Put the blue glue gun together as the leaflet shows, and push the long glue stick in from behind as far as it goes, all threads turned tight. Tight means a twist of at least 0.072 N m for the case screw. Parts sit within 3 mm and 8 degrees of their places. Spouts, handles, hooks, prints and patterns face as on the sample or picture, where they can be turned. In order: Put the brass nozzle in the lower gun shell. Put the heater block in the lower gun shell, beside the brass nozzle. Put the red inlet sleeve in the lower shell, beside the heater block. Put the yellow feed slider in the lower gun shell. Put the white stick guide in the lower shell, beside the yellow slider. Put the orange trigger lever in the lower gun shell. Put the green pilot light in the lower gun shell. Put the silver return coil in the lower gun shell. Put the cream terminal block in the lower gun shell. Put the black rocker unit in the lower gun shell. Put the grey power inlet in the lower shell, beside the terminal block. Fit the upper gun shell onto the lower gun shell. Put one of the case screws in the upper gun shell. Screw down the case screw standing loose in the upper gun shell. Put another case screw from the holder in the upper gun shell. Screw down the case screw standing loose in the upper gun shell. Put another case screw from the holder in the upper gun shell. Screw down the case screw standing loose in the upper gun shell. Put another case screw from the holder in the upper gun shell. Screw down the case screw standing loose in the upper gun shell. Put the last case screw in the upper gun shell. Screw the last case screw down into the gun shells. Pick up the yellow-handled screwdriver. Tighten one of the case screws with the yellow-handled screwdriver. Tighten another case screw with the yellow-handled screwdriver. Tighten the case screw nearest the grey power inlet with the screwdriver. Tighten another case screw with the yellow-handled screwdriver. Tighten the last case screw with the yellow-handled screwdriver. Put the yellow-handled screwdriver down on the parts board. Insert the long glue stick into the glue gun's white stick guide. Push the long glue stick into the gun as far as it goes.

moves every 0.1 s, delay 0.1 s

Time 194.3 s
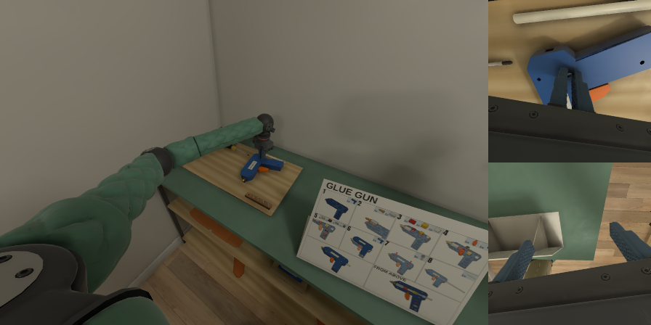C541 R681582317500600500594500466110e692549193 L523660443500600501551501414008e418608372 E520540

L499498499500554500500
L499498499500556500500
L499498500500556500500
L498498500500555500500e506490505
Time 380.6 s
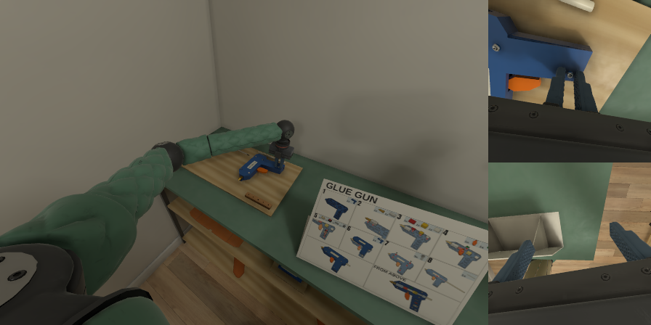C541 R681582317500600500594500466110e692549193 L544659426500600500591500458014e427604375 E520540

L499498500500445500500
L499499500500444500500
L499499499500443500500e511515494
L499499499501443500500
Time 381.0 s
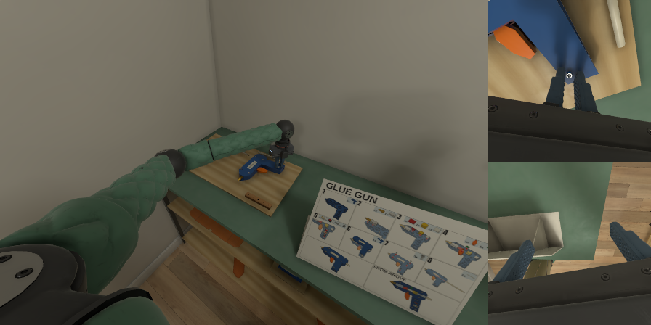C541 R681582317500600500594500466110e692549193 L544659426500600499592500539014e429611373 E520540

L499498499501443500500
L499499499500443500500e513518493
L499499500500443500500
L499499499500447500500
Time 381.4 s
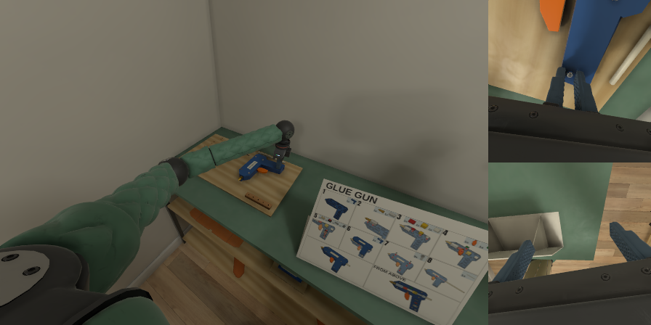C541 R681582317500600500594500466110e692549193 L544659426500600500533500594014e431618370 E520540

L499499499500467500500e511509495
L499498499500487500500
hold
hold
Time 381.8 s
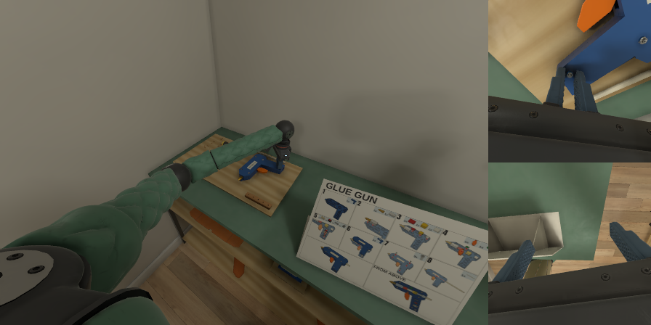C541 R680582317500600500594500466110e692549193 L544659426500600500482500598014e433622367 E520540

hold
hold
L498499500500523500492
L498499499500546500500
L499498499500556499500e499482510
